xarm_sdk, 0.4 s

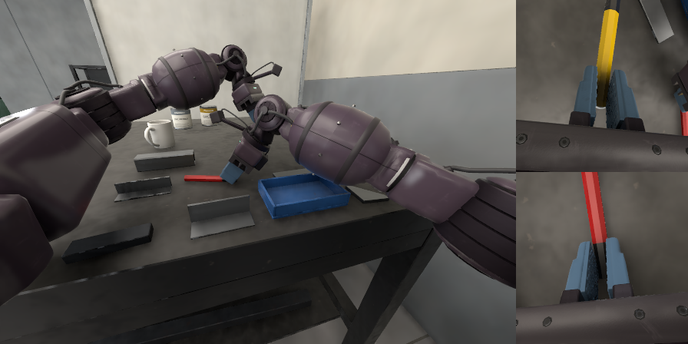R 624 294 21, -27 53 -80, 89 46 0, 13. L 798 300 123, 8 -52 -85, -99 -13 -1, 14. Head 30 26. Camera 332 46 215, 78 45 -45, 50 -87 0
right.set_servo_cartesian([624.1, 293.7, 21.1, -179.9, -36.9, 117.1])
right.set_gripper_position(113)
left.set_servo_cartesian([797.8, 299.7, 123.0, -179.4, -31.7, -82.8])
left.set_gripper_position(124)
head.move(29.9, 26.5)

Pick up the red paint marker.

right.set_servo_cartesian([635.1, 282.7, 62.2, -179.8, -36.1, 115.4])
right.set_gripper_position(0)
left.set_servo_cartesian([804.3, 297.0, 125.0, -179.5, -31.5, -83.0])
left.set_gripper_position(3)
